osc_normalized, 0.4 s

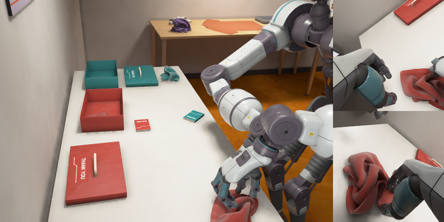R 644 316 26, 1 -1 -100, 100 3 1, 39, tips 21 28 153, 30 88 155, 6 88 155. L 715 471 166, -25 3 -97, -96 14 25, 41, tips 22 -27 153, 29 -89 155, 6 -89 154. Base. Camera 1150 1022 789, -30 -83 -47, -94 33 2

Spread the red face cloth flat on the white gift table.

[0.000, 0.000, -0.016, 0.000, 0.000, 0.000, 0.34, 0.000, 0.000, 0.000, 0.000, 0.000, 0.000, 0.000, 0.000, 0.000, 0.000, 0.000, 0.000, 0.000, 0.000, 0.000, 0.31, 0.000, 0.000, 0.000, 0.000, 0.000, 0.000, 0.000, 0.000, 0.000, 0.000, 0.000, 0.000]
